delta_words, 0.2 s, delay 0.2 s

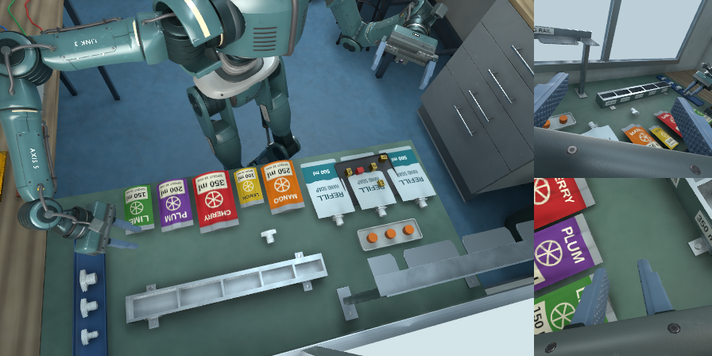R -268 788 204, 63 78 0, 1 -1 -100, 32. L 358 537 545, -41 7 -91, -91 -2 41, 110. Base. Camera 879, 7 90 43, 100 -8 0

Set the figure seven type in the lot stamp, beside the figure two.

R right 100 up 5 near 28 cw 11 L right 0 B500500500
